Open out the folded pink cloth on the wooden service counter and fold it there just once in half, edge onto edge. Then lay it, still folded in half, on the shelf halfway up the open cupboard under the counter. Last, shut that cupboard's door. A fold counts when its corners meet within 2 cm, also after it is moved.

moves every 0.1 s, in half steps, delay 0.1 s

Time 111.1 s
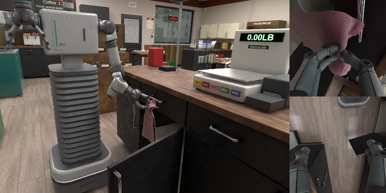C517 R377512459500600500587500550126t500425646i512574647m488574647e288477477 L511604536581559504559419502000t500512646i512494645m488496645e449565627

R502536504e504552489 L499538503e504544498
R499538503e504552489 L499538503e504544498
R499540503e503552488 L502540504e504544498
R501538502e503552488 L501540502e505544498
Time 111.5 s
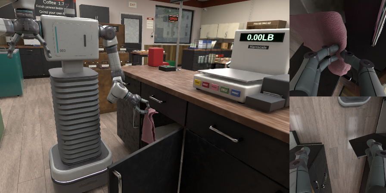C517 R377520459500600500587500550126t500425646i512574647m488574647e288488475 L511613536581559503559419502000t500512646i512494645m488496645e450574628

R501538502502500499500e505552487 L499538503e505544498
R501536502e505552487 L499536503e505544498
R499542503e505554487 L499542503e503546497
R499542503e507554486 L501542502e503548497
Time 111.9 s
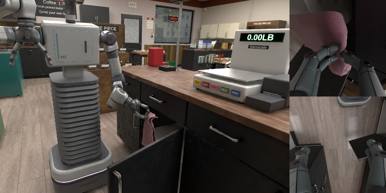C517 R377529459500600501587499550126t500425646i512574647m488574647e289499472 L511622536581559504559419502000t500512646i512494645m488496645e450584628

R499540503e506556484 L501542502501500502500e505548496
R501540502e508556483 L501542502e505546498
R502542504e508556483 L498542501e505546496
R499540503501500502500e508554483 L499540503e505548498
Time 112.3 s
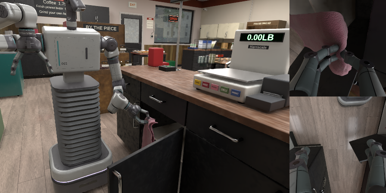C517 R377539458500600501587499550126t500425646i512574647m488574647e289511469 L511632536580560504560420501000t500512646i512494645m488496645e451594628

R499540503e508556483 L501540502e505550498
R501542502e510560482 L501542502e505552498
R501542502e510560482 L500540500e505550496
R500538504e508560483 L501540502e505550496
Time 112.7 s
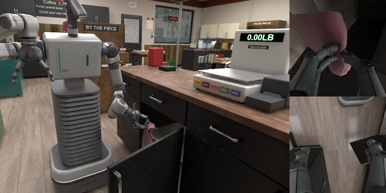C517 R377548458499600501587500550126t500425646i512574647m488574647e290523466 L510641536580560504560420501000t500512646i512494645m488496645e452604628

R500538504e508558483 L501538502e505550497
R501540502e509560481 L499540503e505552497
R501542502e509560481 L501542502e505552496
R499540503e507558481 L501542502e505552496
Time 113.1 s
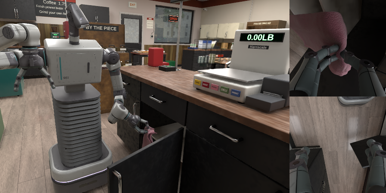C517 R377557458499600501587500550126t500425646i512574647m488574647e291535463 L511650536580560504560420501000t500512646i512494645m488496645e453614628

R499538503e507554481 L501540502e506552495
R499540503e505550482 L498540501e506552495
R500538504e505546482 L500538500e505552496
R500538504e503544483 L501538502e505552496
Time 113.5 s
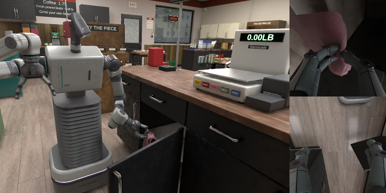C517 R377566459499600501587500550126t500425646i512574647m488574647e292545459 L510658536580560504560420501000t500512646i512494645m488496645e454625628

R499538503e503546483 L501540502e505554496
R499534503499500498500e505546482 L500534500499500498500e505552496
R500528504e506544481 L500528500e504552496
R498520505e509538482 L501520502e506548495
